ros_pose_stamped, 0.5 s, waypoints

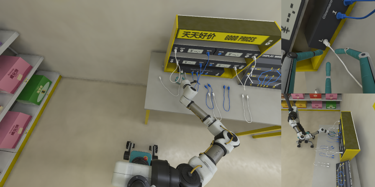R 840 -287 57, 86 8 -50, -50 4 -86, 40, tips 0 -24 199, 25 15 199, -23 14 199. Base. Camera 148 0 960, 45 7 -89, 14 -99 -1
pose: {position: {x: 0.8397, y: -0.2865, z: 0.0570}, orientation: {x: -0.615, y: 0.609, z: -0.322, w: 0.383}}
gripper: {position: 0.0401}
thumb: {thumb_x: 0.0000, thumb_y: -0.0238, thumb_z: 0.1992}
index: {index_x: 0.0251, index_y: 0.0147, index_z: 0.1991}
middle: {middle_x: -0.0226, middle_y: 0.0136, middle_z: 0.1995}
base: {forward: 0.0000, left: 0.0000, turn_left: 0.000}

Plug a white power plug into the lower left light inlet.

pose: {position: {x: 0.7186, y: -0.2434, z: 0.0573}, orientation: {x: -0.664, y: 0.575, z: -0.294, w: 0.378}}
gripper: {position: 0.0422}
thumb: {thumb_x: 0.0000, thumb_y: -0.0262, thumb_z: 0.1996}
index: {index_x: 0.0241, index_y: 0.0137, index_z: 0.1991}
middle: {middle_x: -0.0242, middle_y: 0.0144, middle_z: 0.1996}
base: {forward: -0.0002, left: -0.0001, turn_left: 0.000}
